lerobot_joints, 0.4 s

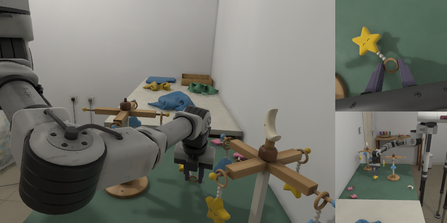R joints 39 76 -100 112 -103 69 -14, 664 210 49, 2 30 -95, 100 -4 1, 31. Torso joints 673. Base. Camera 709 -412 456, -21 93 -30, 97 23 5
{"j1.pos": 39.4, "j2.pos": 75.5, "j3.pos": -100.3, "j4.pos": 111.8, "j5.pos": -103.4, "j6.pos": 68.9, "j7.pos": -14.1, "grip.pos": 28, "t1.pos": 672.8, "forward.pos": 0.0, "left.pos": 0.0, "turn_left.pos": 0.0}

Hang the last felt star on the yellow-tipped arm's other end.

{"j1.pos": 28.0, "j2.pos": 83.9, "j3.pos": -93.2, "j4.pos": 107.2, "j5.pos": -99.5, "j6.pos": 75.5, "j7.pos": -13.4, "grip.pos": 0, "t1.pos": 672.7, "forward.pos": -0.1, "left.pos": 0.1, "turn_left.pos": 0.0}
